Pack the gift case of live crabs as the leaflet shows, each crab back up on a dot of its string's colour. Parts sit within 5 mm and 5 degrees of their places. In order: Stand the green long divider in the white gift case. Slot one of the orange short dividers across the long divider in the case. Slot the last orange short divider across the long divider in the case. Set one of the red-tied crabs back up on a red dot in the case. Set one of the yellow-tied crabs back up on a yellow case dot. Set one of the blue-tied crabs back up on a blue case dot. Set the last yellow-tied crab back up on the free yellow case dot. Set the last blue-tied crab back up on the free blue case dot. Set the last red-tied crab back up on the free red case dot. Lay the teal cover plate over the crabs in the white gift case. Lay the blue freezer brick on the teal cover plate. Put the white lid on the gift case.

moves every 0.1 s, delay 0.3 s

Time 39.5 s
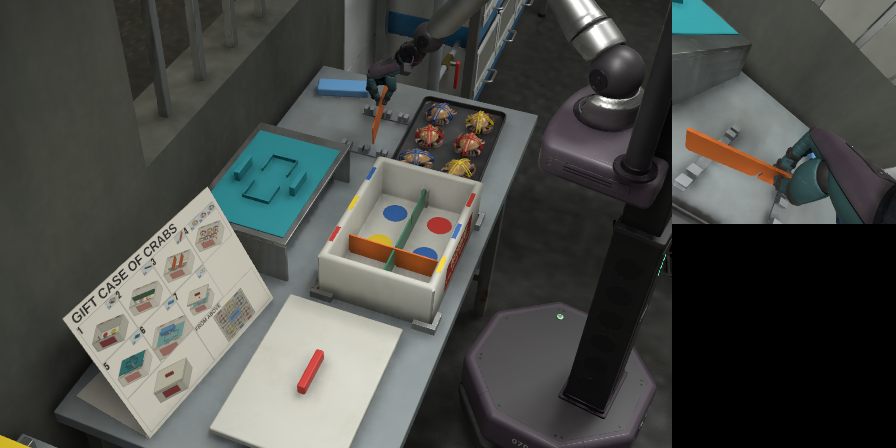C543 R534826723500600500405500532000t514537624i523549625m506553625r490541559l479539554e613704700

R506473439500474500500
R506478437499473500500
R506482436499473500500i499497498r499501499l500501499
R506486435499473500500
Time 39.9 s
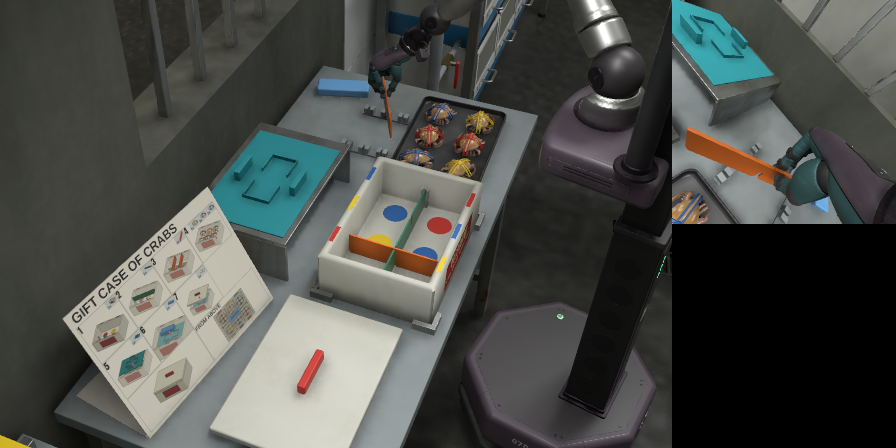C543 R535811707500600500400500505000t514537624i523549625m506552625r490541557l479540552e625697700

R506489434499472500500
R506491434499472500500
R507493434500472500500
R507495434500473500500
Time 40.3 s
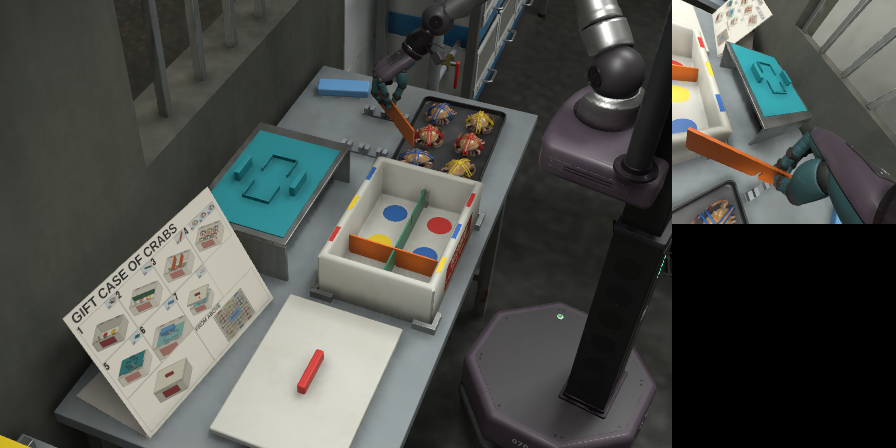C543 R537804684500600501404500472000t514537624i523549625m506552625r490542556l478541551e630696702

R507497433500473500500e480514502
R507499433499474500500
R507502434499475500500
R507504435499476500500
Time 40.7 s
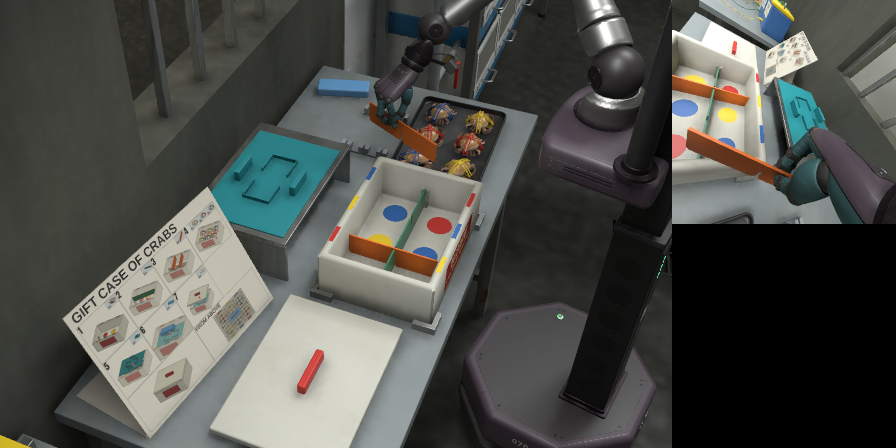C543 R539801661500600501419500441000t514537624i523549625m506552625r490542556l478541551e627698703

R506508438500478500500
R506510443500481500500
R505512456500485500500
R504512472499490500500
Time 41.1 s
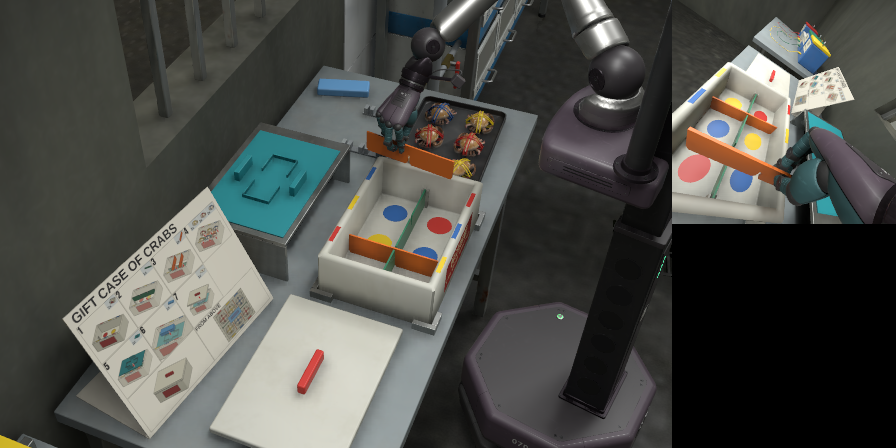C543 R541802637500600500441500419000t514537624i523549625m506552625r490542556l478541551e618704702

R503509486499495500500
R502505495
R501501498500499500500
R501500499
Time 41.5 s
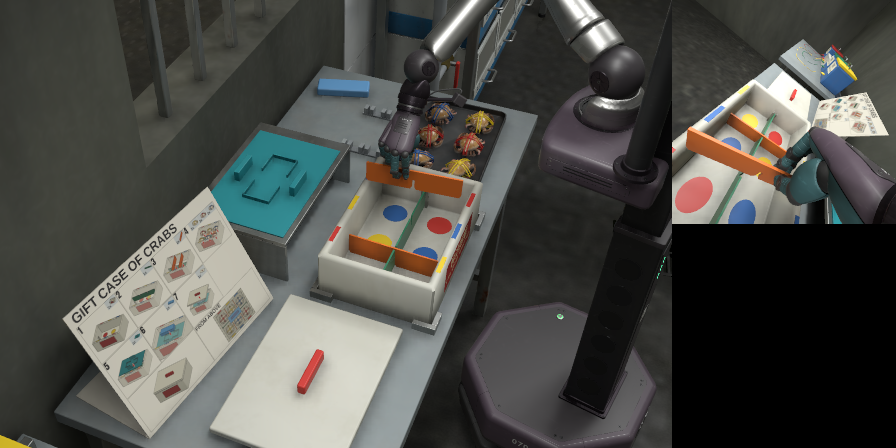C543 R542806620500600500459501409000t514537624i523549625m506552625r490542556l478541551e606708697

hold
hold
hold
hold
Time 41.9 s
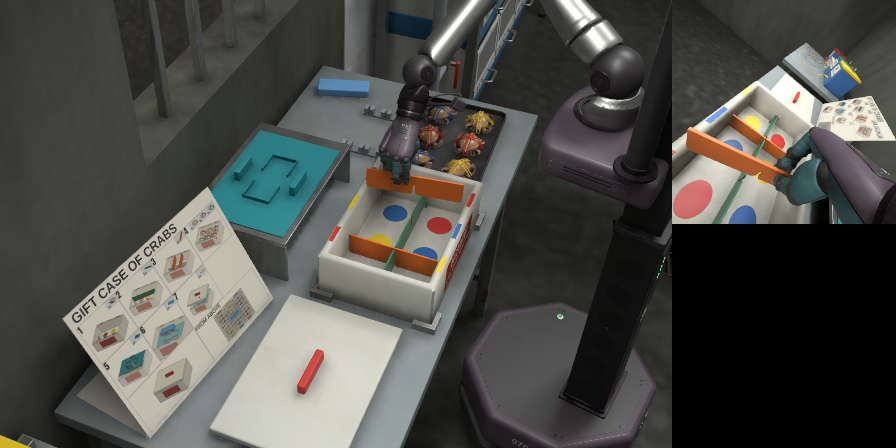C543 R542808619500600500461500408000t514537624i523549625m506552625r490542556l478541551e604709697

hold
hold
R502499501t504515495r500501500l500501500
hold
hold
R501499501
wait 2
R501501500499503501500
R501502500498505501500
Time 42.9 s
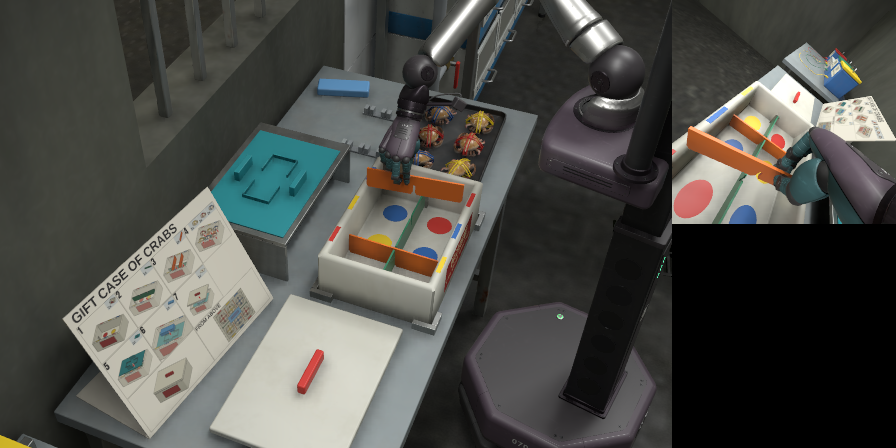C543 R542808619500600500461500408000t514537624i523550625m506552625r490543556l478542551e605709697

R501503500498506501500
R501503499497507501500
R501503499497507501500
R501504499498507501500
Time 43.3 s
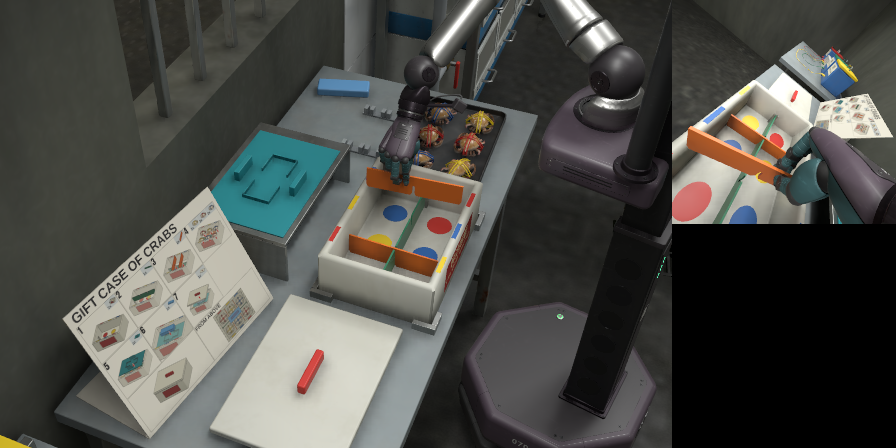C543 R542808619500600499457499410000t514537624i523550625m506552625r490543556l478542551e605709697

R501508500
R502513499499502500500
R502520500
R502524501
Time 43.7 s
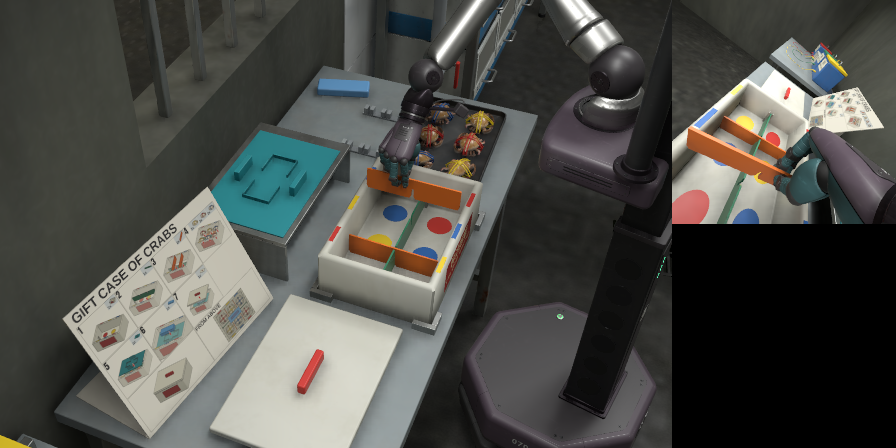C543 R542810619498600496450496414000t514537624i523550625m506552625r490543556l478542551e605708697

R501526501
R501524500
R501520500
R501516500
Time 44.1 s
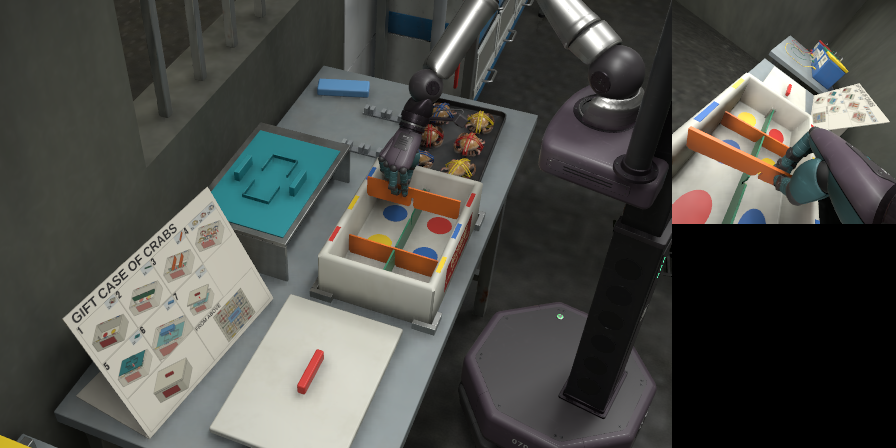C543 R542817619499600495449495414000t514537624i523550625m506552625r490543556l478542551e602712697

R502516500
R501516500
R501517500
R501518500
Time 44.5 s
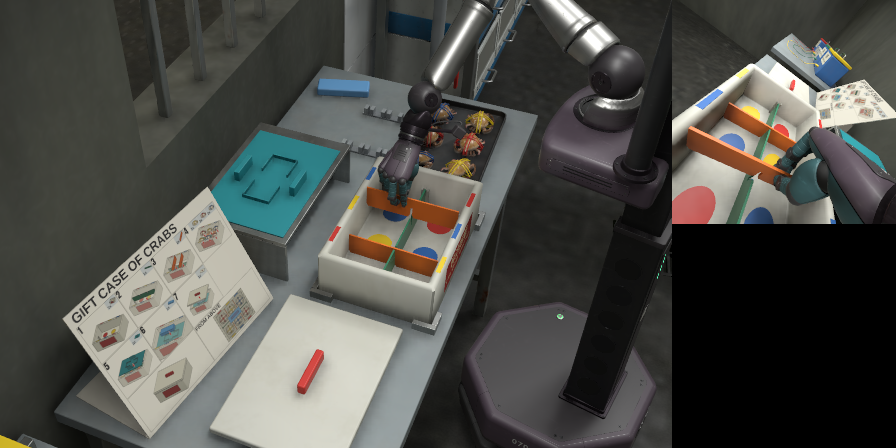C543 R542825619499600495449495414000t514537624i523550625m506552625r490543556l478542551e599717697

R501518500i500498499
R502518500
R502516500
R502513500
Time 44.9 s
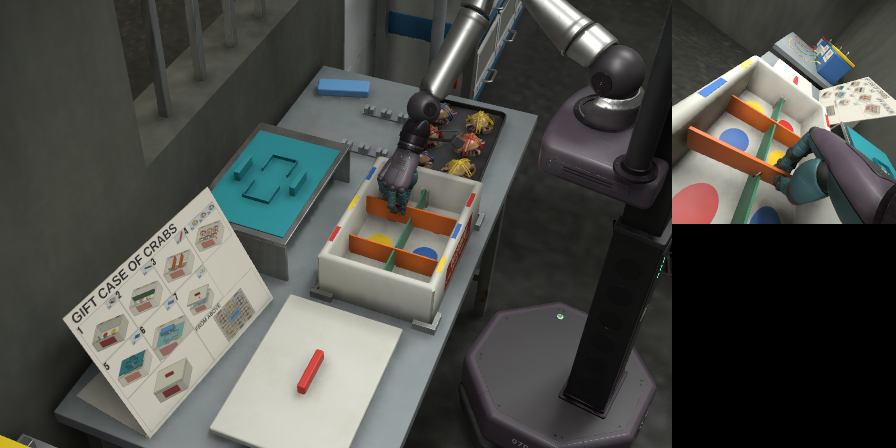C543 R541831619499600495449495414000t514537624i523550625m506552625r490543556l478542551e596721696

R501509501
R501505501
R501502500
hold
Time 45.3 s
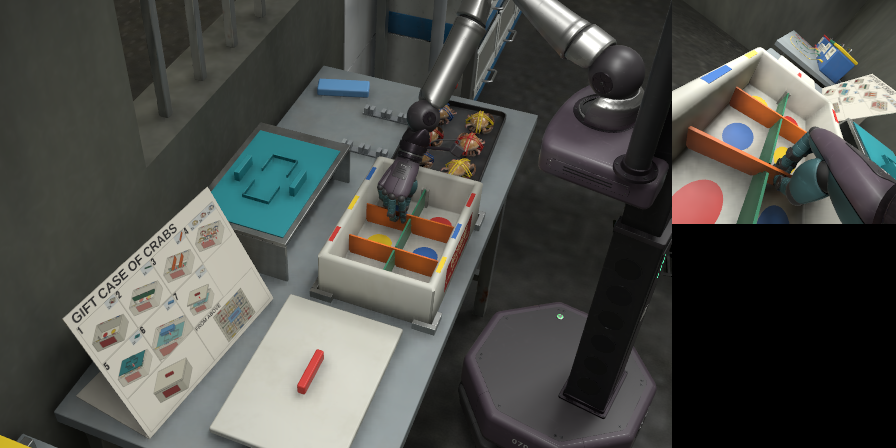C543 R542837619499600495449495414000t514537624i523550625m506552625r490543556l478542551e594725696

hold
R501499500t502508498i500499500m500498499
R502498500t499500500i500501500m500499500
R502497500t500498500i500502501m500502500
R502496500t500496500i501507502m500504500
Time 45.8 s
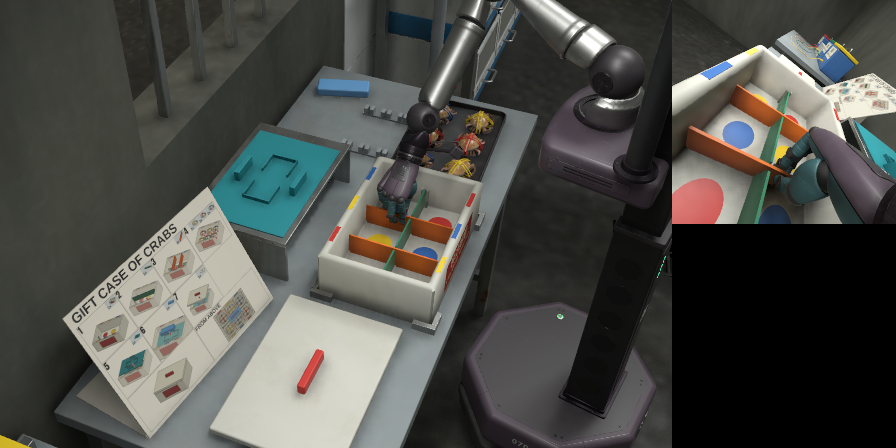C543 R542838619499600495449495414000t514537624i523550625m506552625r490543556l478542551e594726696

R501490501t501491500i501514501m500512500r500499502l500499501
R501483501t501499500i500510501m500503500l500500502
R501468502501497500500t501489500i499513499m500512500r500498506l501498505
R502455504501494501500t500480500i499517499m500520500r500499504l501498506
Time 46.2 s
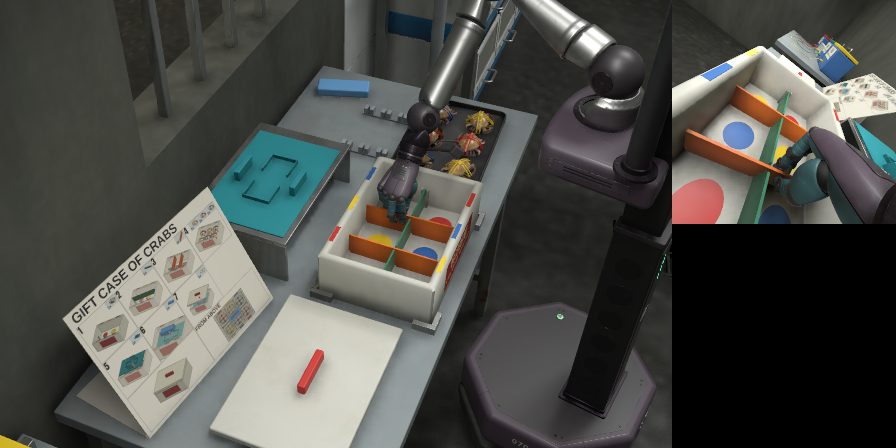C543 R542837619499600495449495414004t514534624i523551626m506554625r490543556l478542551e594726696

R505446514501490501500t500468500i499525499m500532500
R509447527501487501500t500466499i500533500m500535500r500500502l500500502
R513457543501484501500t500478499r500500502l500500502
R516470554501482501500
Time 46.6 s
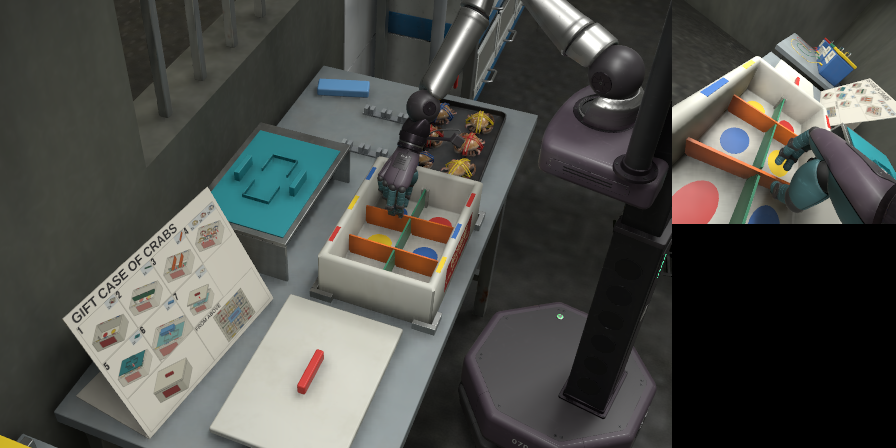C543 R542827619498600496452496412030t515523625i523567626m506568625r490541561l478540555e598720697

R518484562501481501500i500505499r500500502
R519494564501480502500r500500502e542529529
R519501565501479502500l501499501
R519505565501479502500r500500502
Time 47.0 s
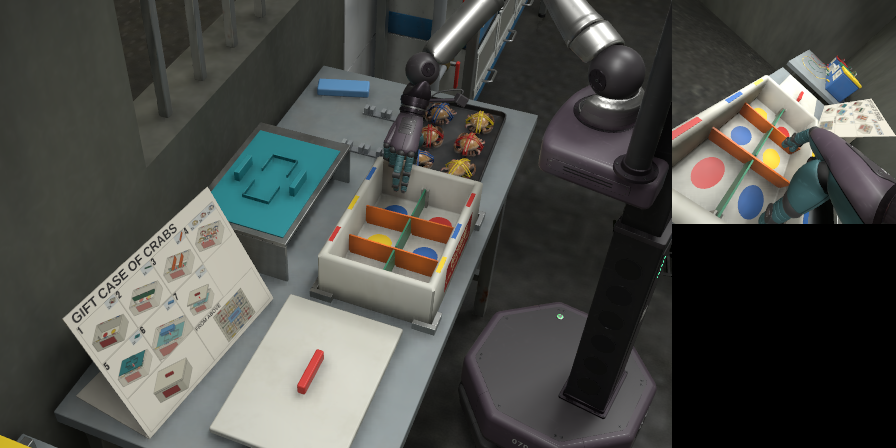C543 R545812632497600497468497405095t515491624i523600626m506602626r490541563l478540559e614719708

R519509565501479501500r500499501
R519511565501479501500
R519514564501479502500
R519516564501479502500e511518506
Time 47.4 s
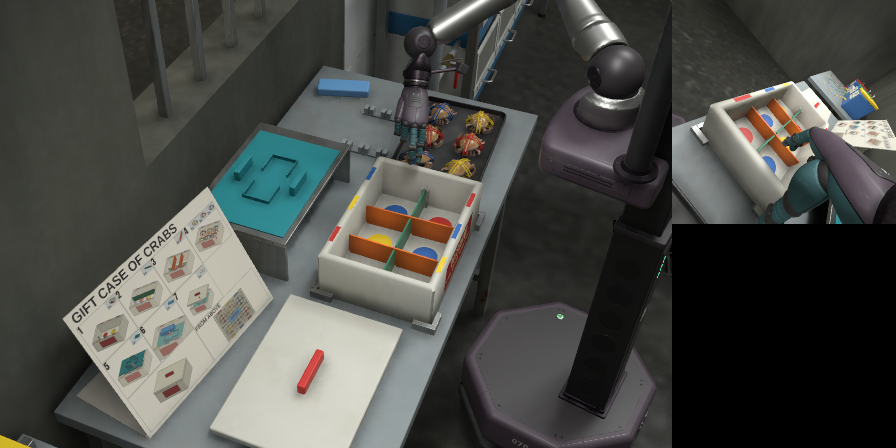C543 R552810655495600498493497400096t515491624i523602626m506603625r490541565l479539560e628728717

R519518563501479502500e507520505
R518519563501480501500e505520504
R518522562501481501500e500517502
R517525560501482501500e498516501
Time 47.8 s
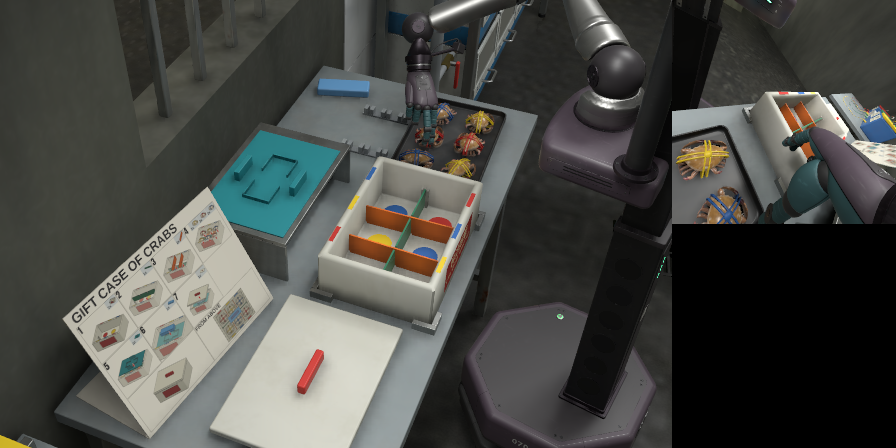C543 R558815678493600497519498402096t515491624i523602626m506603625r490540566l479539560e635735720

R516529554500483501500e494518500
R513530546500485501500e492519499
R509528531501489501500e493517499
R505521516501493501500
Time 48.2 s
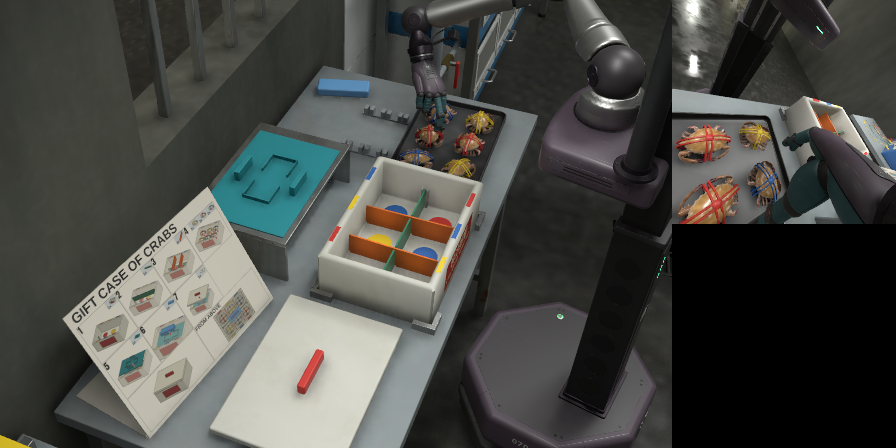C543 R565822700492600495541499409096t515491624i523602626m506603625r490540566l479539560e637741722

R503513506
hold
hold
R500500499
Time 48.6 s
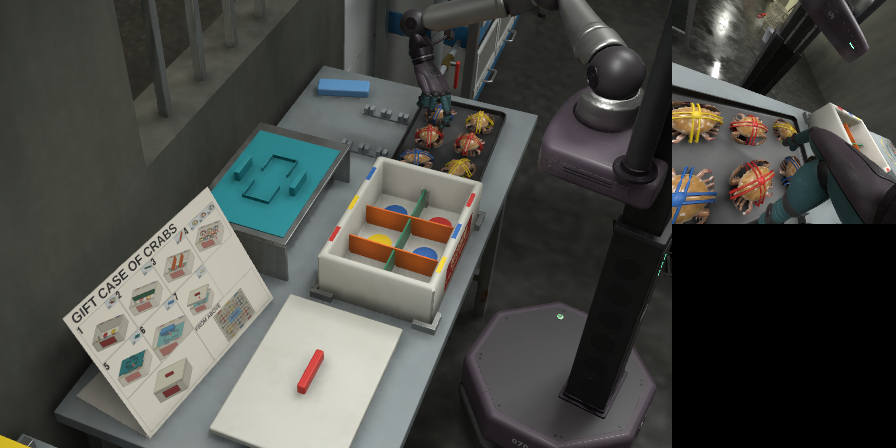C543 R568831713491599493554499416096t515491624i523602626m506603625r490540566l479539560e635747722

hold
hold
hold
hold
hold
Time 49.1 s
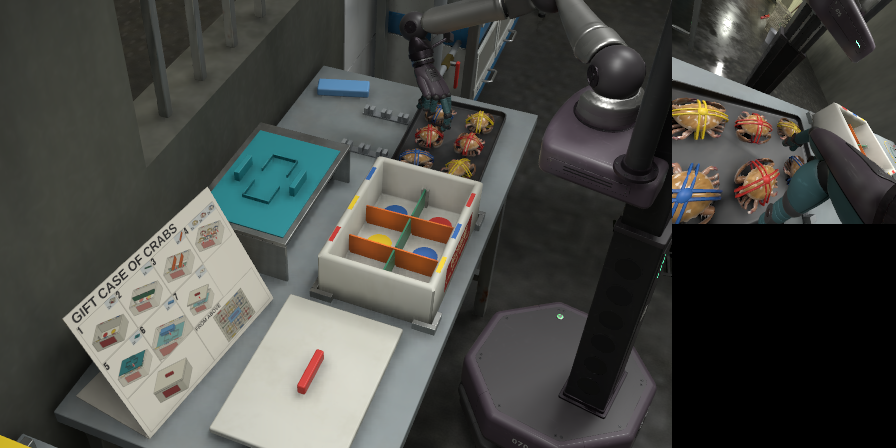C543 R568833713491599494555500416096t515491624i523602626m506603625r490540566l479539560e634748721

R500500498
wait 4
Ri499501499m500494500
Rt500499500i496502499m499471494
Rt501498499i494504498m499448473
Rt500497499i493505498m500451456
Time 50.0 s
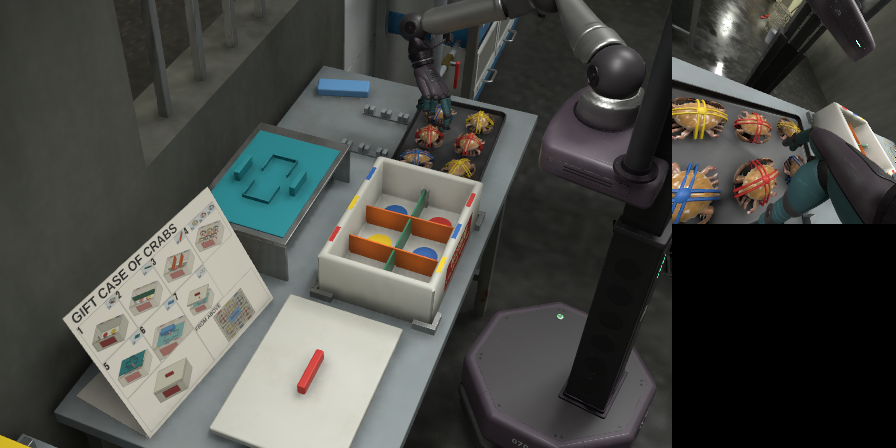C543 R568833713491599494555500416096t515491624i523602626m506603625r490540566l479539560e634748721

Rm500471460
Rt500499500m501490475
Ri499502499
Rm501499495
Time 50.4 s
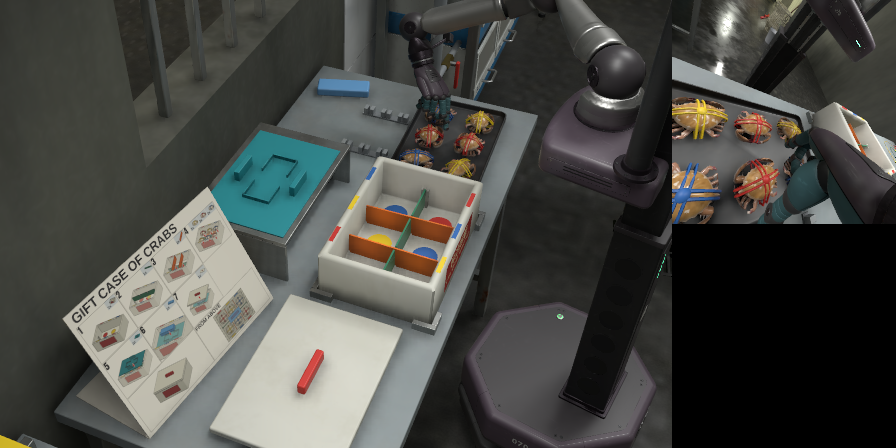C543 R568833713491599494555500416072t515488623i517602625m505548592r490540566l479539560e634748721

R501500499t500501500i500499500m500500497
R500505499t500506502i500496502m500500497l500500499
R500512499500499500500t500503501i500501500m500500499
R499520498
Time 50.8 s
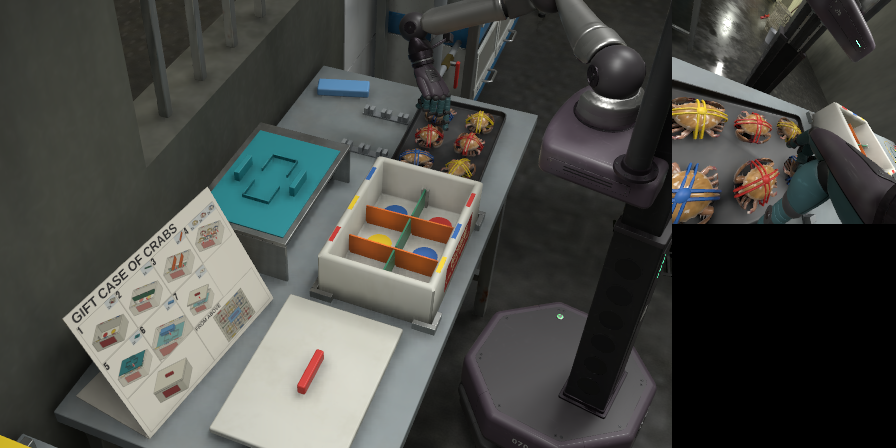C543 R568833713491599494555500416071t515488623i515603625m506544576r490540566l479539560e634748721

R499526498501499500500i500502499
R499529498
R500529499
R501522500
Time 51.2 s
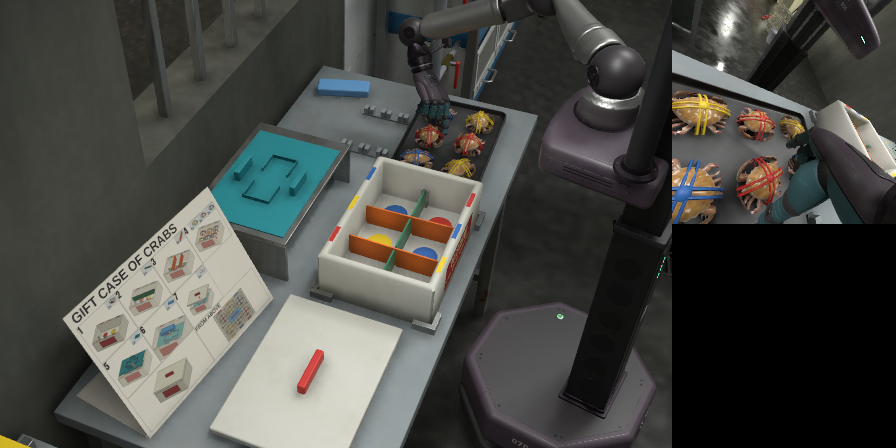C543 R568838713491599494556500417067t515491624i515603625m506544574r490540566l478539559e633750721

R501516499l500500501
R501509500
R501505499
hold
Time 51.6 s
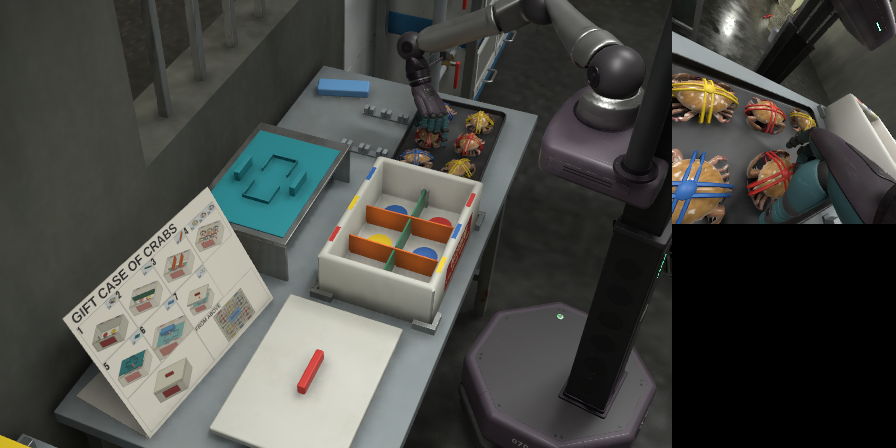C543 R568848713491599494556500417067t515491624i515602624m506544574r490540566l478539559e630755720

hold
hold
Rt500513500i500485501
hold
Rt500505500i500486500
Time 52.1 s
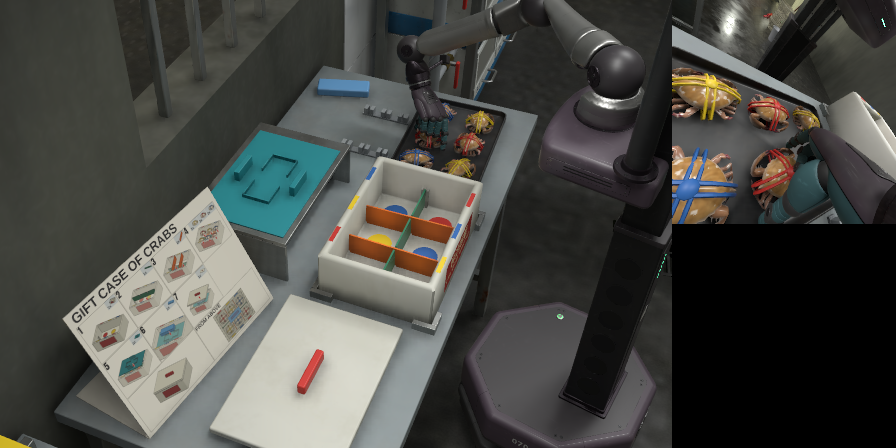C543 R568850713491599494556500417067t515491624i515602624m506544574r490540566l478539560e629757720

Rt500502501i500497501l501500499
Rt499506502i500492502m500500497r500501498l501501498
Rt500511503r500500497l501501497
R500495499t500512502i500491501m500500497e502501500
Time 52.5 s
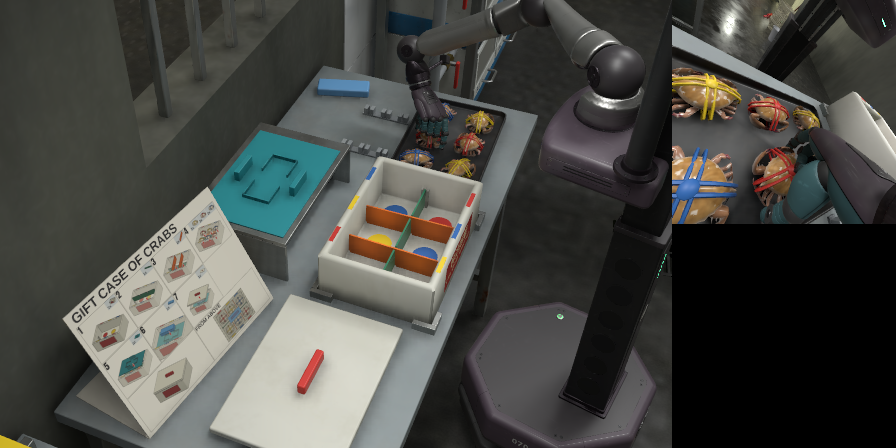C543 R568850713491599494556500417059t515495624i515595624m506544574r490540566l478539560e629757720

R500489499m500500497r500500497l501500497
R500476498m500500497r500500497
R501461496500501500500t500509501i501490501m500500497l500500498
R501449488500503500500m500500497r500500497l500500498
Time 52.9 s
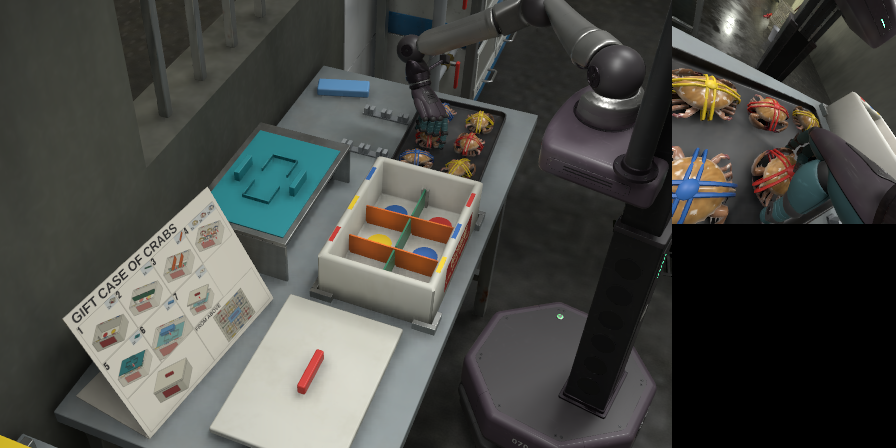C543 R568849713491599494556500417058t515496625i515595625m506544571r490540563l479540557e630757720

R501443477500504500500e515469504
R500446465500504500500i500491501m500500497r500501497l500501498e514469502
R500452454499505500500e513474501
R500460446499505500500m500500497r500501498l500501498
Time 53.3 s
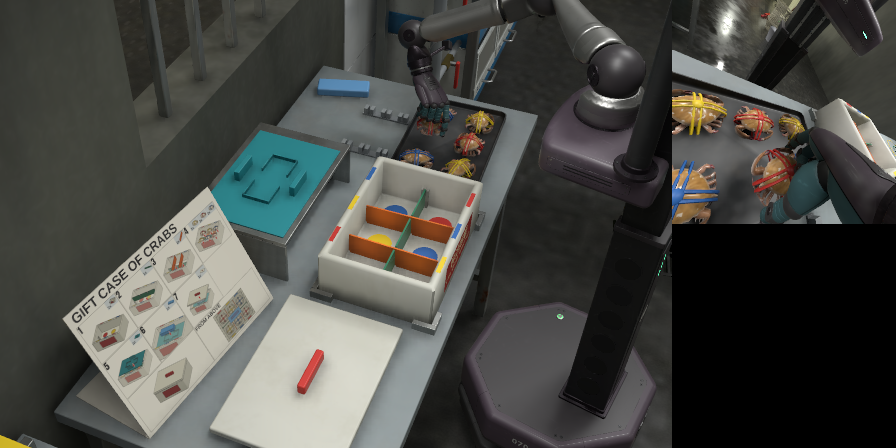C543 R568835710491599495554501416058t515496625i515594626m506544567r490540560l479540554e633750721

R500468441499505500500
R500474438500505500500
R500479436500506500500m500501499r499501499l500501499
R501483434500506500500e492488496
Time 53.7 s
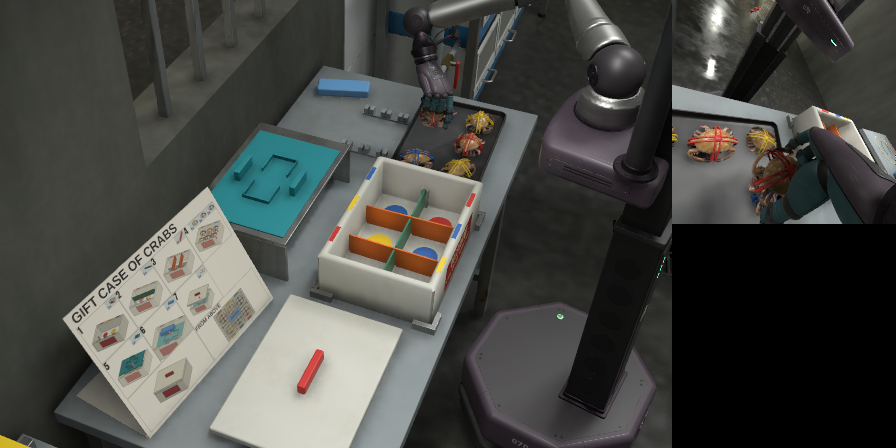C543 R567819694491599495549500413058t515497625i515594626m506544564r490541557l478541552e638739722

R501487433499506500500
R501491433499505500500r500502499
R500494432499505500500
R500497432499505500500
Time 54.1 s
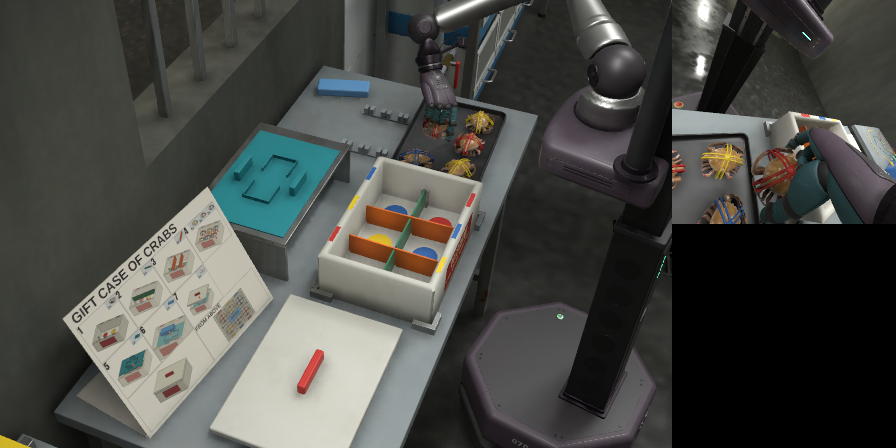C543 R567812671491600497543501410058t515497625i515594626m506545563r490542556l478542551e637732720

R500500432499505501500e469497489
R501505435499505501500e467499488
R501509439499505501500e464501485
R501512451e468501486
